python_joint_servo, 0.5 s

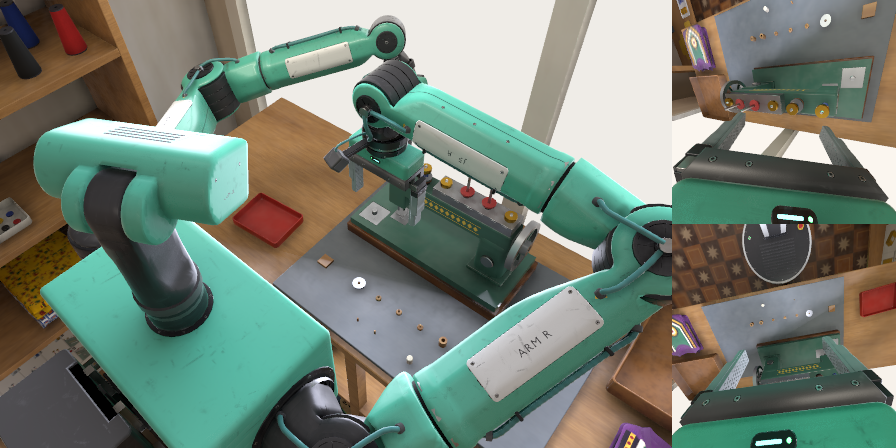R joints 113 22 -83 112 -64 96 -87, 424 -14 435, 0 0 -100, 0 100 0, 110. L joints 89 32 -75 80 105 -85 35, 678 102 346, -3 -44 -90, 24 87 -43, 110. Torso joints 736. Base. Camera -33 -382 1068, 44 47 -76, 68 -73 -6
right.servo_j([1.970, 0.384, -1.441, 1.953, -1.122, 1.683, -1.523])
right.gripper.move(0.110)
left.servo_j([1.557, 0.557, -1.310, 1.395, 1.834, -1.490, 0.607])
left.gripper.move(0.110)
torso.move(0.736)
base.move(0.000, 0.000, 0.000)

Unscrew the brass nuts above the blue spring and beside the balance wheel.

right.servo_j([1.969, 0.385, -1.441, 1.954, -1.123, 1.682, -1.522])
left.servo_j([1.743, 0.387, -1.528, 1.294, 1.788, -1.637, 0.734])
